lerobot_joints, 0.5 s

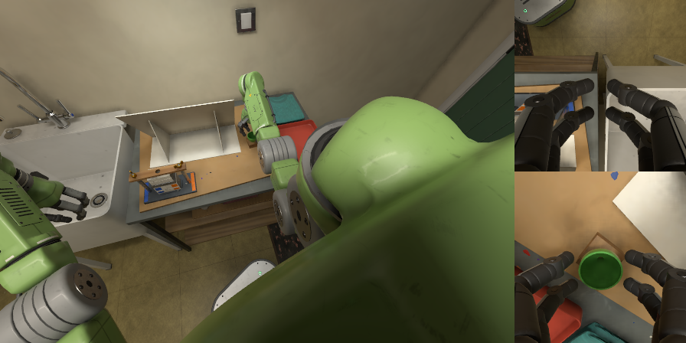R joints 29 21 50 29 136 125 93, 555 -458 75, 0 0 -100, 97 25 0, 55, tips 18 -36 146, 18 35 146, -18 36 146, -18 -36 147. L joints 0 12 79 27 104 165 -15, 572 196 223, 0 1 -100, 49 87 1, 13, tips 18 15 147, 18 -15 147, -18 -15 146, -18 14 147. Torso joints 699. Base. Camera 86 -49 732, 39 -37 -84, -68 -73 0
{"right_j1.pos": 28.9, "right_j2.pos": 21.5, "right_j3.pos": 49.8, "right_j4.pos": 29.3, "right_j5.pos": 136.2, "right_j6.pos": 125.1, "right_j7.pos": 92.6, "right_grip.pos": 44, "right_thumb_x.pos": 18.4, "right_thumb_y.pos": -36.2, "right_thumb_z.pos": 146.3, "right_index_x.pos": 18.4, "right_index_y.pos": 35.2, "right_index_z.pos": 146.1, "right_middle_x.pos": -18.4, "right_middle_y.pos": 35.9, "right_middle_z.pos": 146.5, "right_ring_x.pos": -18.4, "right_ring_y.pos": -35.7, "right_ring_z.pos": 146.5, "left_j1.pos": -0.2, "left_j2.pos": 12.5, "left_j3.pos": 79.3, "left_j4.pos": 26.8, "left_j5.pos": 104.2, "left_j6.pos": 165.2, "left_j7.pos": -14.9, "left_grip.pos": 11, "left_thumb_x.pos": 18.4, "left_thumb_y.pos": 14.7, "left_thumb_z.pos": 146.7, "left_index_x.pos": 18.4, "left_index_y.pos": -14.7, "left_index_z.pos": 146.6, "left_middle_x.pos": -18.4, "left_middle_y.pos": -14.6, "left_middle_z.pos": 146.5, "left_ring_x.pos": -18.4, "left_ring_y.pos": 14.5, "left_ring_z.pos": 147.0, "t1.pos": 699.0, "forward.pos": 0.0, "left.pos": 0.0, "turn_left.pos": 0.0}

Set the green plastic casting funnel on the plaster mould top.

{"right_j1.pos": 28.9, "right_j2.pos": 21.6, "right_j3.pos": 48.8, "right_j4.pos": 29.6, "right_j5.pos": 136.8, "right_j6.pos": 124.1, "right_j7.pos": 93.2, "right_grip.pos": 31, "right_thumb_x.pos": 18.4, "right_thumb_y.pos": -26.0, "right_thumb_z.pos": 146.3, "right_index_x.pos": 18.4, "right_index_y.pos": 25.6, "right_index_z.pos": 146.1, "right_middle_x.pos": -18.4, "right_middle_y.pos": 25.8, "right_middle_z.pos": 146.5, "right_ring_x.pos": -18.4, "right_ring_y.pos": -25.5, "right_ring_z.pos": 146.5, "left_j1.pos": -0.2, "left_j2.pos": 12.4, "left_j3.pos": 79.2, "left_j4.pos": 26.8, "left_j5.pos": 104.2, "left_j6.pos": 165.2, "left_j7.pos": -14.9, "left_grip.pos": 11, "left_thumb_x.pos": 18.4, "left_thumb_y.pos": 14.7, "left_thumb_z.pos": 146.7, "left_index_x.pos": 18.4, "left_index_y.pos": -14.0, "left_index_z.pos": 146.7, "left_middle_x.pos": -18.4, "left_middle_y.pos": -14.3, "left_middle_z.pos": 146.3, "left_ring_x.pos": -18.4, "left_ring_y.pos": 14.4, "left_ring_z.pos": 147.0, "t1.pos": 699.2, "forward.pos": 0.0, "left.pos": 0.0, "turn_left.pos": 0.0}
